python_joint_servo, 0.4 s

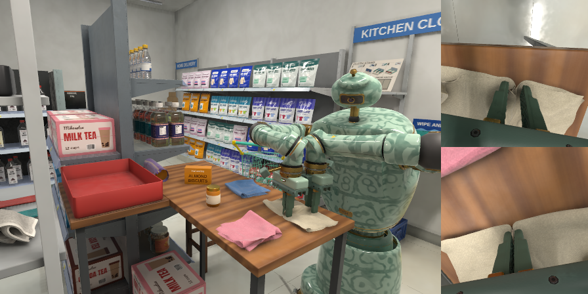R joints 119 2 -92 73 -119 110 46, 586 39 14, 0 0 -100, -18 -98 0, 2. L joints 126 24 -98 112 131 -101 107, 494 59 14, 2 0 -100, 19 98 1, 19. Torso joints 107. Base. Camera 1204 545 374, -57 -80 -20, -82 58 2
right.servo_j([2.076, 0.035, -1.609, 1.278, -2.069, 1.915, 0.802])
right.gripper.move(0.002)
left.servo_j([2.195, 0.420, -1.702, 1.947, 2.292, -1.763, 1.862])
left.gripper.move(0.019)
torso.move(0.107)
base.move(0.000, 0.000, 0.000)

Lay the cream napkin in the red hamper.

right.servo_j([2.071, 0.035, -1.611, 1.277, -2.071, 1.912, 0.804])
right.gripper.move(0.000)
left.servo_j([2.204, 0.425, -1.703, 1.947, 2.305, -1.768, 1.859])
left.gripper.move(0.020)
